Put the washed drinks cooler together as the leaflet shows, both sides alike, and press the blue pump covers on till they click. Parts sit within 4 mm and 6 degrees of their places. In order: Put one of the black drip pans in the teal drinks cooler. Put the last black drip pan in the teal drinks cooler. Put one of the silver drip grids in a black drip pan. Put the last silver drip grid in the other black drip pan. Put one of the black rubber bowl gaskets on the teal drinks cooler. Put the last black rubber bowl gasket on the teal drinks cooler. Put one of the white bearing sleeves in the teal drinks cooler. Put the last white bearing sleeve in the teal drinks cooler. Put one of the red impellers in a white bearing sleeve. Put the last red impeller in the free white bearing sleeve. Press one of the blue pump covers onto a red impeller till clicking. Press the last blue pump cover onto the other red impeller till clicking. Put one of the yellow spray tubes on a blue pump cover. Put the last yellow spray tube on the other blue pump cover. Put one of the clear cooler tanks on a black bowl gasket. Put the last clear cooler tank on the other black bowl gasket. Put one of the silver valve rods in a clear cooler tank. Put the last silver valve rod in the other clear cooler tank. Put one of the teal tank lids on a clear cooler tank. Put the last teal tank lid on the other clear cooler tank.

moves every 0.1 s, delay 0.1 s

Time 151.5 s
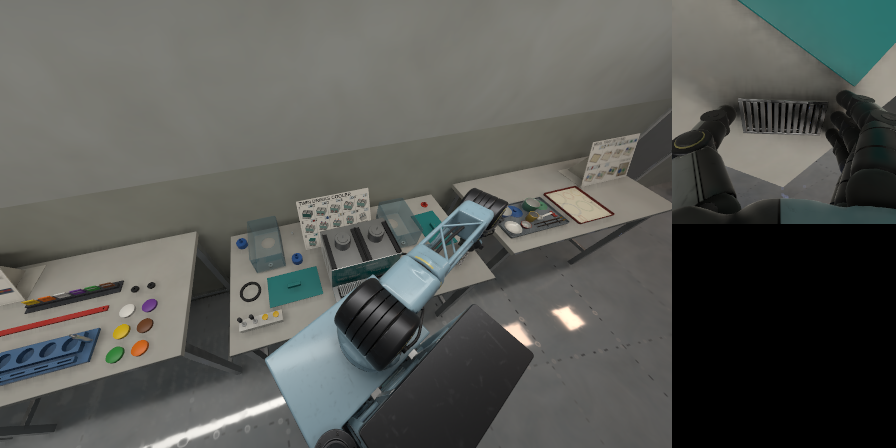C551 R676783422500600500568500574132t500421676i530577678m500577678r470576678e611632371

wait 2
R500501499t500504500i500497500m500497500r500496500
Rt500508500i500494500m500494500r500493500
Rt500511500i500491500m500491500r500490500
Rt500511501i500489500m500489500r500489500
Rt500510501i500490500m500490500r500495500
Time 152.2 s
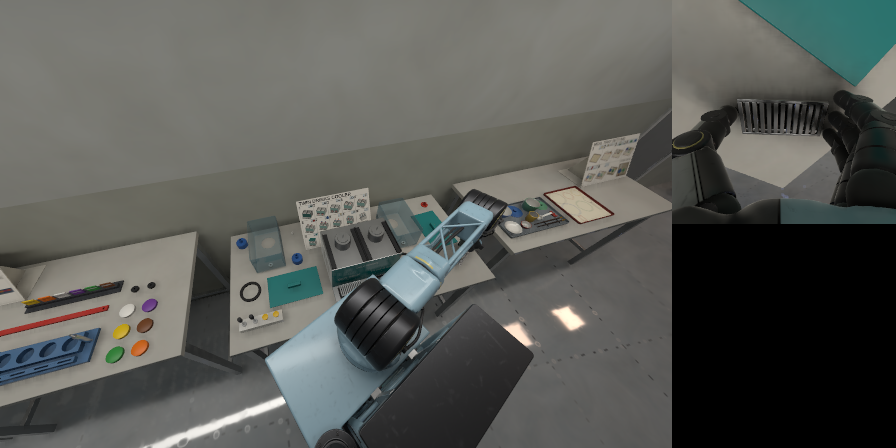C551 R676783422500600500568500574123t500425675i530572678m500572678r470570678e611633371

Rt500496501i500495500m500495500r500500501
Rt500498501i500501500m500499500r500499500
Rt500502501i500500501m500499500r500496500
R499501499t500508501i500498500m500497500r500495500
R499500499t500509501i500496500m500496500r500495500
R498498500500499500500i500495500
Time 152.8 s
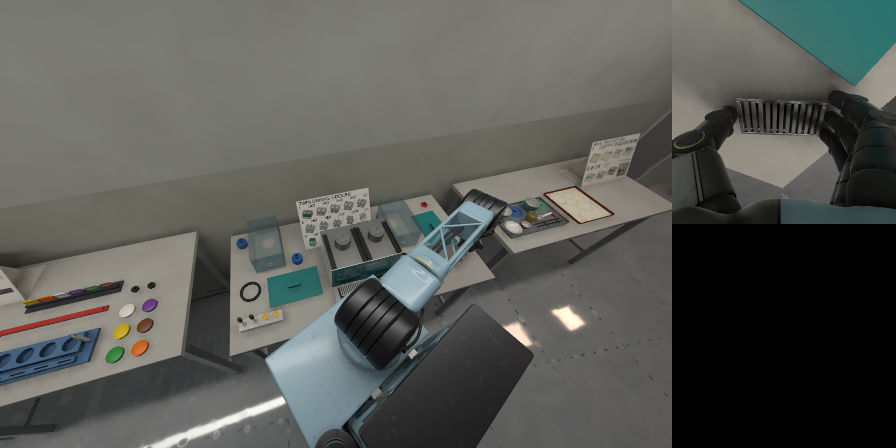C551 R676783422501600501568499574118t500425676i530566678m500566678r470566678e611632371

R499492501t500511501i500494501m500493501r500493501
R500485501r500492501
R500482500i500496500m500492501
R499484499
R501490499
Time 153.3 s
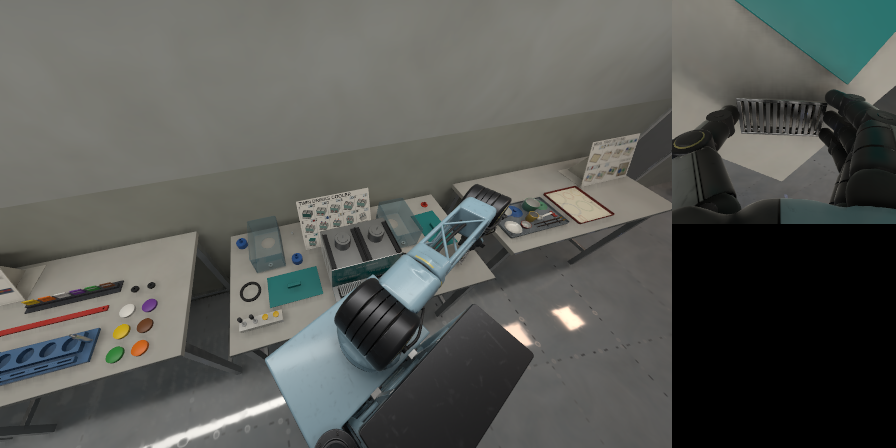C551 R676778422501600501567499574116t500427676i530562679m500565678r470565678e611627371

hold
hold
hold
R489497494499493500500
R477495486499485499500
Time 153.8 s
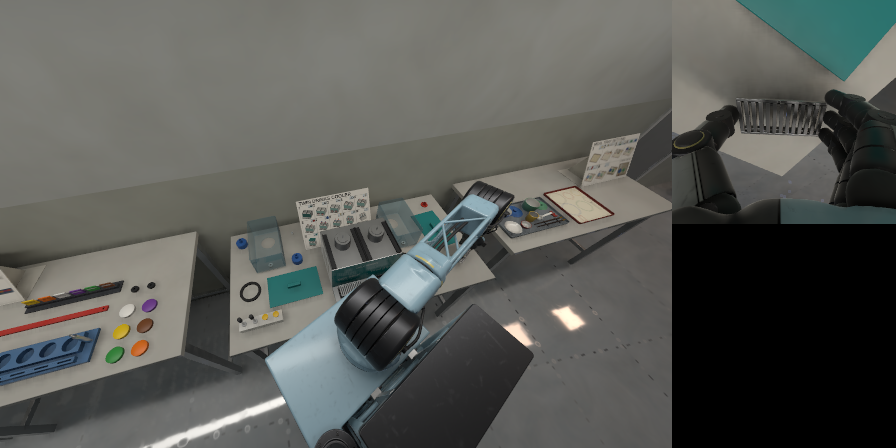C551 R676776422501600501567499574116t500426676i530562678m500565678r470565678e611625371

R467493480500478499500
R462493476499473499500
R460492475499471499500
R458492475499471499500
R458492474499471499500
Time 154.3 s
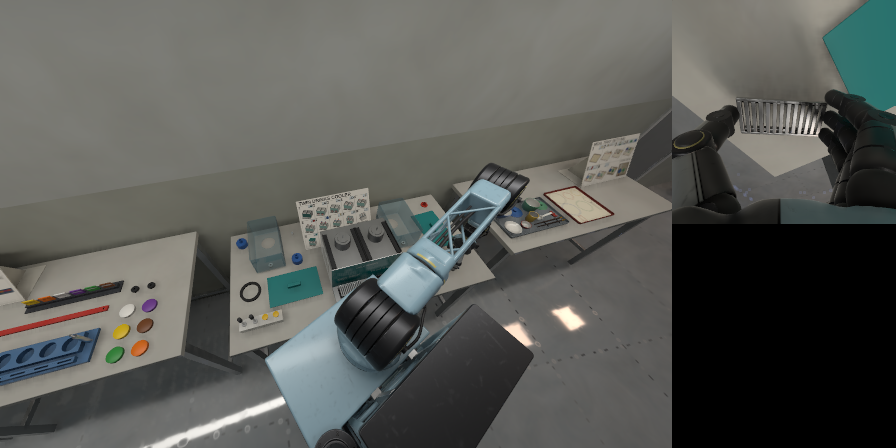C551 R659773411503600501530499595115t500426676i530562678m500565678r470565678e610606370

R458493474499471499500
R459493475499471499500
R459493474499472499500
R459493474499472500500
R460493473500471500500
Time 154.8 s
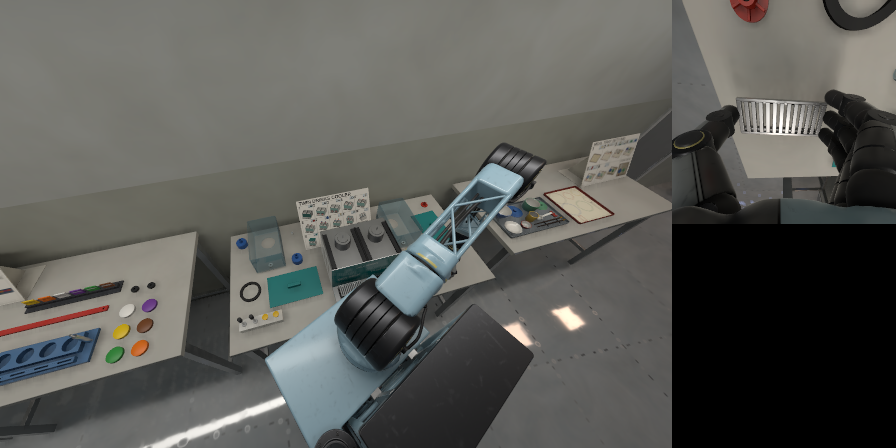C551 R637769398505600502475499597115t500427676i530561678m500565678r470565678e607590368

R460493473500471499500
R459493473500472499500
R458493476500472499500
R458493477500471500500
R457493480500471500500
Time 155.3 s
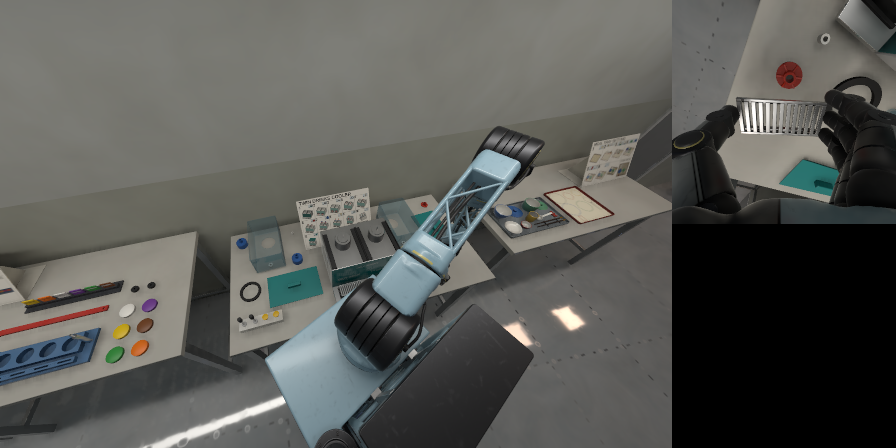C551 R615765384505600506428499570115t500427676i530561678m500565678r470565678e600581371

R454494482501472500500
R451494487501472499500
R449494491501471499500e452499532
R446494497501472500500
R446494500501473500500
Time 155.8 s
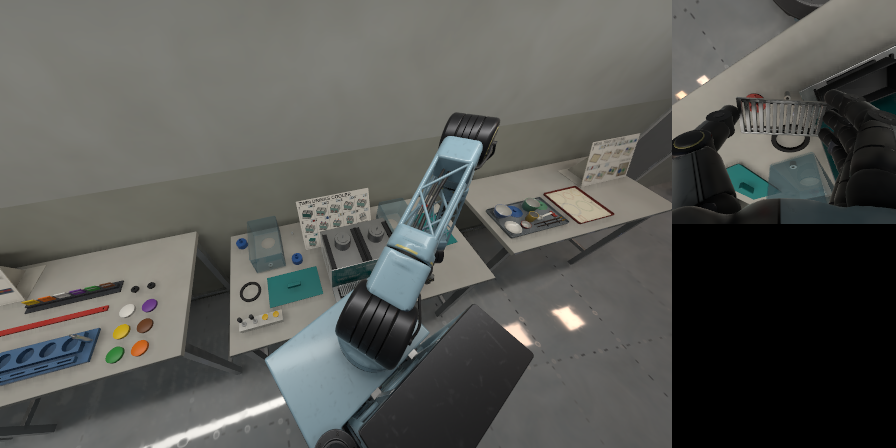C551 R589762375501599510402499521115t500427676i530561678m500565678r470565678e579578385

R445501504500473500500
R446510508500475500500
R461518507501483500500
R479522504501491500500
R493516501500496500500
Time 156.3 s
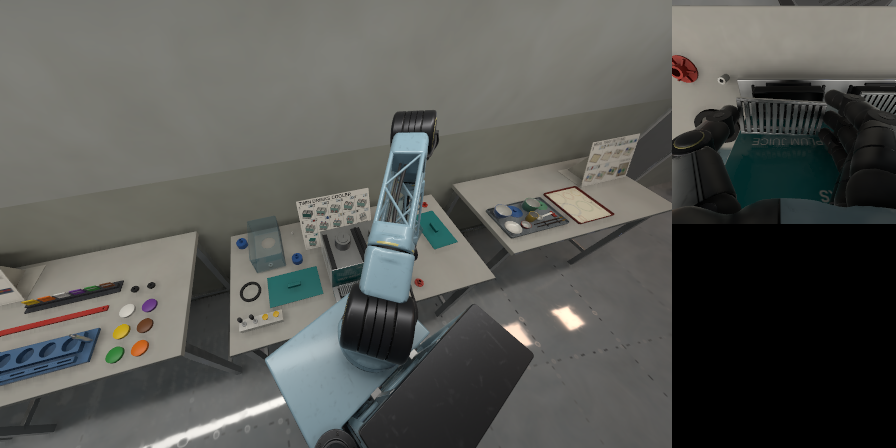C551 R562764378497599511403499476115t500427676i530561678m500565678r470565678e550584400

R499506501
hold
hold
R500505499500499500500e505505500
R501510499500498500500e504511502
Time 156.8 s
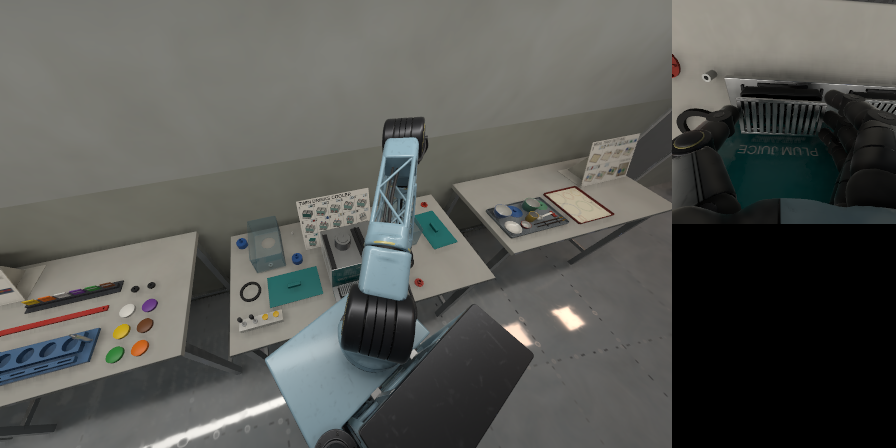C551 R560769378496599511404499472115t500427676i530561678m500565678r470565678e547589403

R501511499
R501509500
R501505500
hold
hold
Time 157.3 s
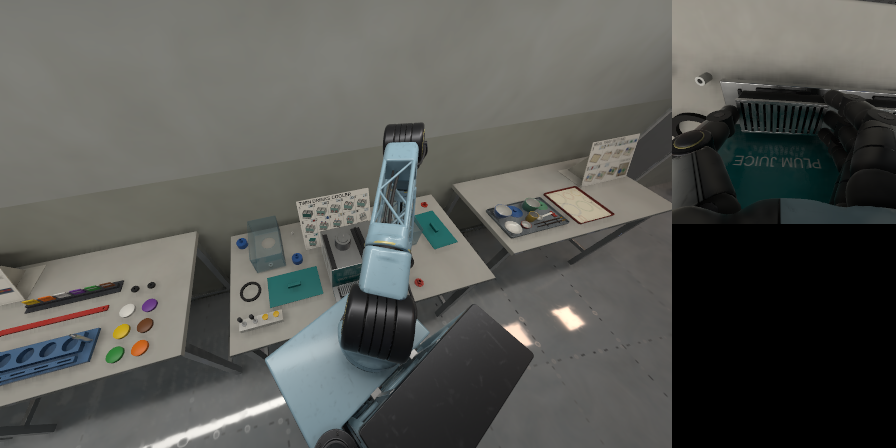C551 R560773378496599511404499471115t500427676i530561678m500565678r470564678e548594404

R500502499500500500500t500508501i500499500m500494500r500495500
Rt500503500m500498500r500498500
Rt500499500i500501500m500501500r500501500
hold
Rt500499500i500502500m500501500r500501500
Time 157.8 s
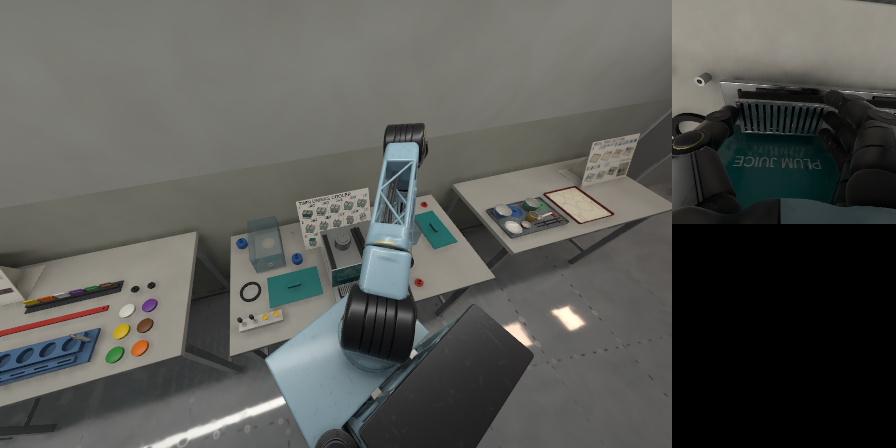C551 R560773378495599511405499470118t500426675i530561678m500567678r470566678e549594403

Rt500499500i500502500m500501500r500501500
Rt500497500i500504500m500503500r500503500
R499500500t500494500i500509500m500506500r500507500
Rt500494500i500514500m500509500r500509500
Rt500497500i500511500m500507500
Rt500501500r500504500
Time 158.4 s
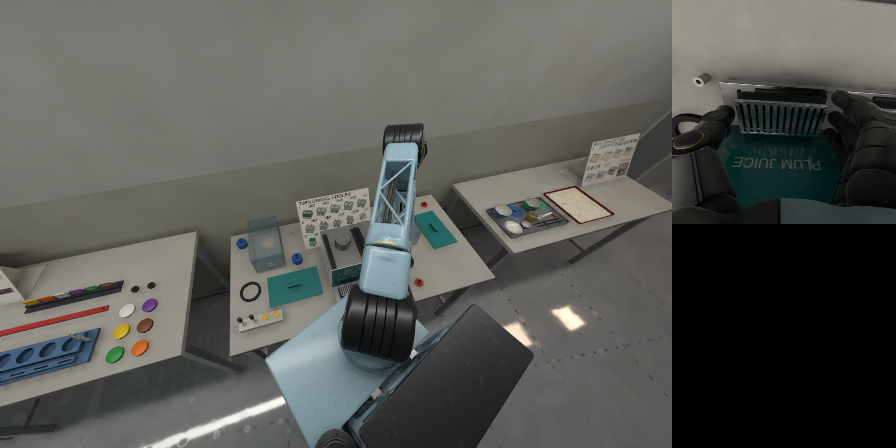C551 R560774378496599511404499470132t500419675i530573678m500574678r470574678e548594404

hold
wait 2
R500497500
R501484499
R504471497500503500500
R512467493500513500500
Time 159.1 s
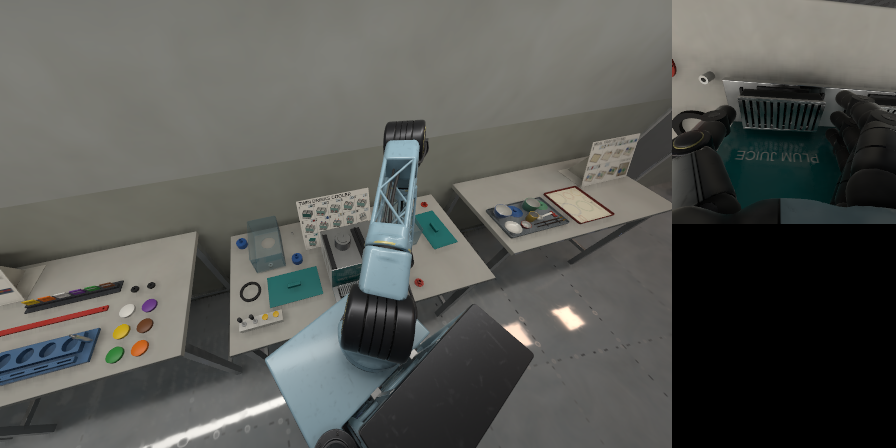C551 R560769378496599511404499471132t500421675i530576678m500576678r470576678e548592403

R521471487499523500500
R525481487499528500500
R524491489499529500500e535487482
R522497492499529501500e534493483
R523499494499529501500e531495484
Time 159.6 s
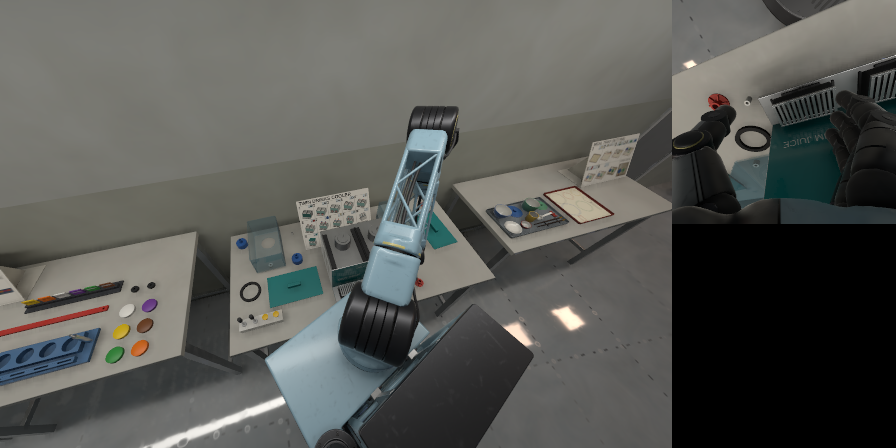C551 R572758372501599510401499516132t500421675i530576678m500576678r470576678e561577394

R523500495499528500500e529496485
R522500496499528500500e528496484
R522499498499529501500e525496484
R520499500500529501500e523495484
R519498501500529500500
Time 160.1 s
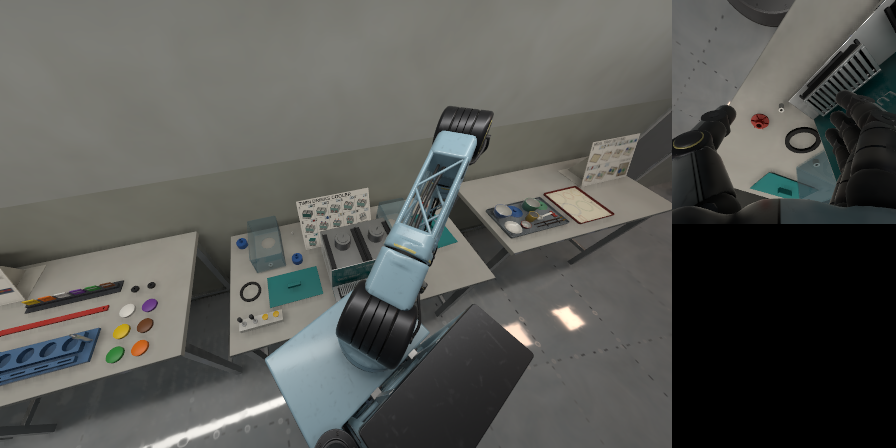C551 R584758370505600507425499566132t500421675i530576678m500576678r470576678e577575385

R518497503499529501500
R518497506499528501500
R517497507500528501500
R514498510500529501500
R512498511500529501500
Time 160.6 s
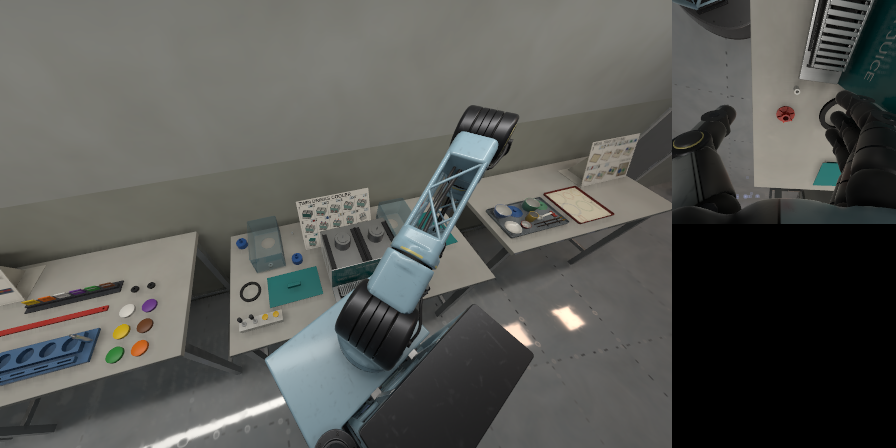C551 R593757372507600503471499596132t500421675i530576678m500576678r470576678e585572378

R511498514500528501500
R511497515500528501500
R510498516500529501500
R509499517500529501500
R509499518500528501500
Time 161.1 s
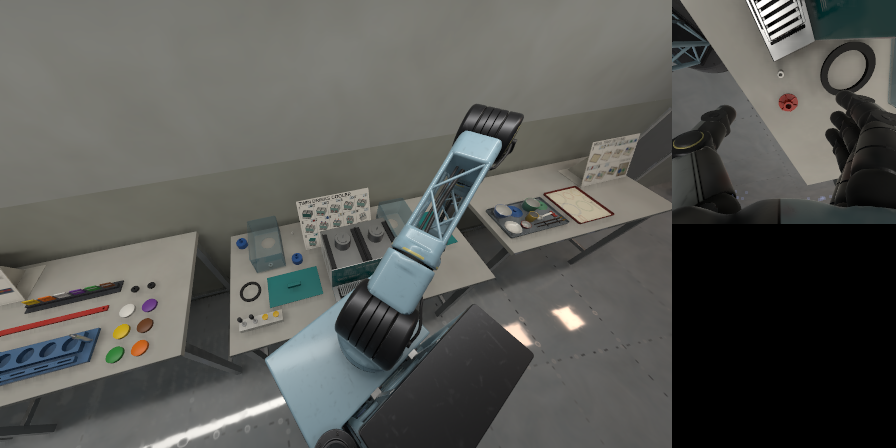C551 R599756380505600499526499597132t500421675i530576678m500576678r470576678e586571377

R508500519501528500500
R508501519501529500500
R508501519501529501500
R508502520501528501500
R508502520501528500500
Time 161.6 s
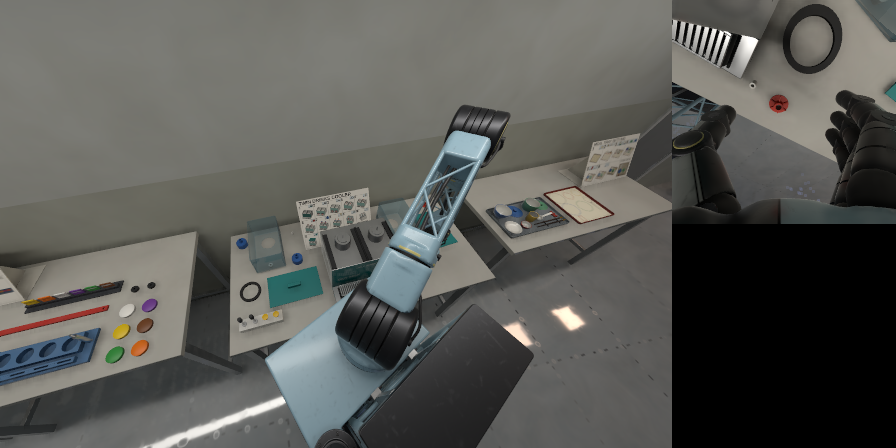C551 R604756391503600498573499569132t500421675i530576678m500576678r470576678e582573380

R506502520501528500500
R503502519501528500500
R501502518501529500500
R498502517501529500500
R495501517501529500500e475508516
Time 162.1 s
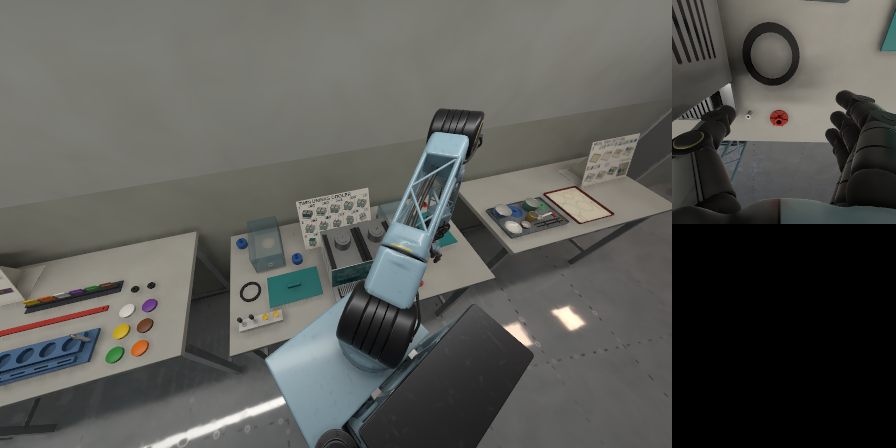C551 R606757401502600498598499520132t500421675i530576678m500576678r470576678e574577388

R493501516501528500500
R490502516501528500500
R487505514501528500500
R485512514501528500500
R485519513501526499500
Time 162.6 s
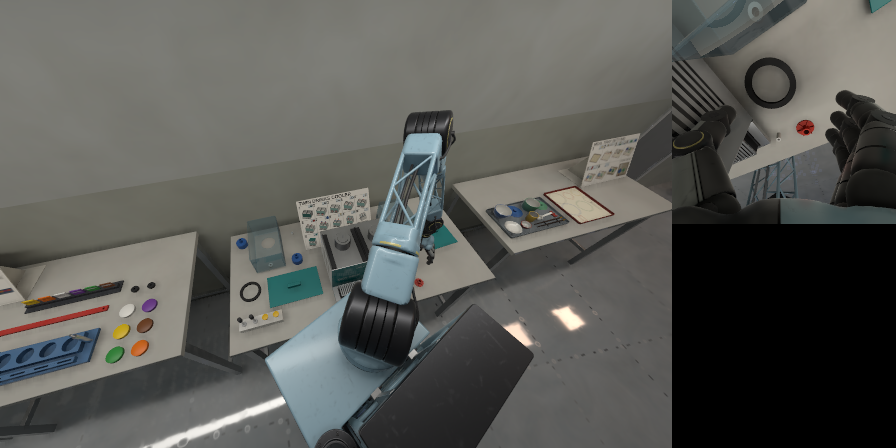C551 R601759410500600499594499466132t500421675i530576678m500576678r470576678e560582396

R488524510500519499500
R493522506500511499500
R497514502501505500500
hold
hold
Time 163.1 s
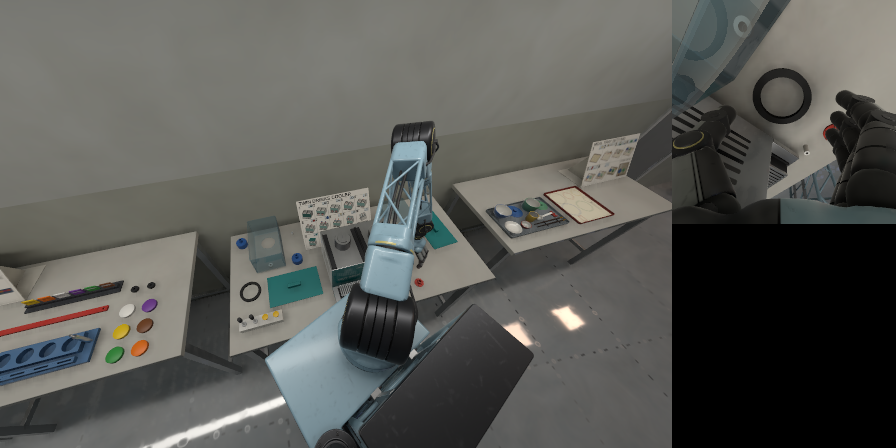C551 R596769413500600499582499443132t500421675i530576678m500576678r470576678e555592401

R499499501
hold
hold
R500500499
R500500499
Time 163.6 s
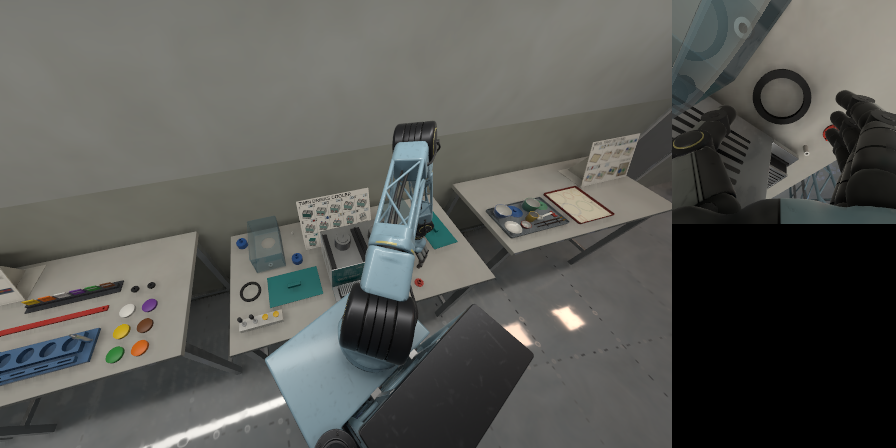C551 R596769414500600499582499443132t500421675i530576678m500576678r470576678e555592401

hold
R500501500t500504500i500499500m500499500r500499500
R500509500t500507500i500496500m500495500r500495500
R499518500
R499524499i500495500m500495500r500495500
R500525499t500500501i500499500m500499500r500499500
